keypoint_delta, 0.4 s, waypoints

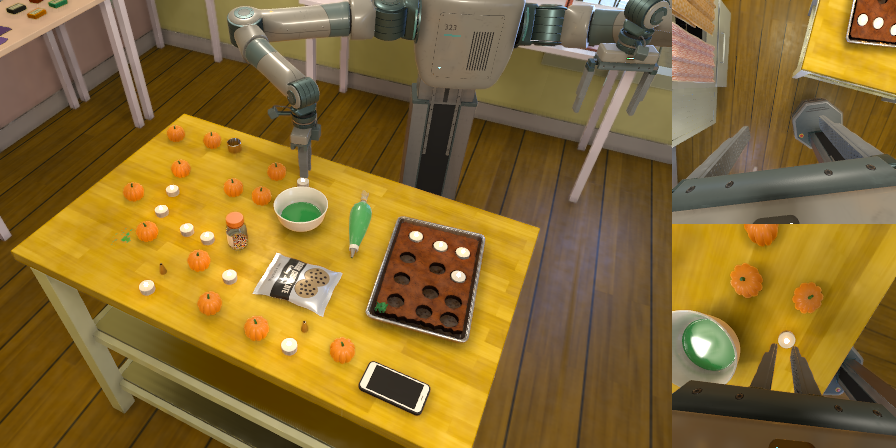R -72 1009 1240, 0 100 0, 19 0 98, 25. L 711 751 1195, 0 100 0, -100 0 7, 128. Base. Camera 1075, 1 71 71, 100 -2 0

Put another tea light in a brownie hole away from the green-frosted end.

R490514507499500500499500500 L500500499 B500500500
